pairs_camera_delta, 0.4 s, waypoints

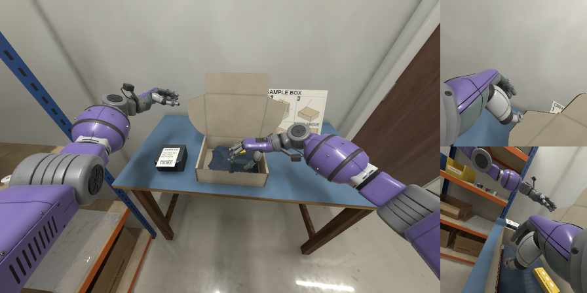R 75 64 560, -45 71 54, -87 -48 -9, 42, tips 15 18 125, 21 75 126, 4 75 125, -13 76 122. L -188 -200 623, 89 7 45, 26 73 -63, 42, tips 15 -18 124, 21 -75 126, 4 -76 125, -12 -76 122. Base. Head -6 41. Camera 533, 0 -76 -66

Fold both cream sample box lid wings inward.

R: position x=+49 y=-50 z=-3 rotation rx=-4.4 ry=+5.1 rz=+11.7 grip=-1 thumb thumb_x=+0 thumb_y=+0 thumb_z=+0 index index_x=+0 index_y=-1 index_z=+0 middle middle_x=+0 middle_y=+0 middle_z=+0 ring ring_x=+0 ring_y=+0 ring_z=+0 | L: position x=+0 y=+0 z=+0 grip=-1 thumb thumb_x=+0 thumb_y=+0 thumb_z=+0 index index_x=+0 index_y=-1 index_z=+0 middle middle_x=+0 middle_y=+0 middle_z=+0 ring ring_x=+0 ring_y=+0 ring_z=+0 | head pan=+0.1 tilt=+0.0
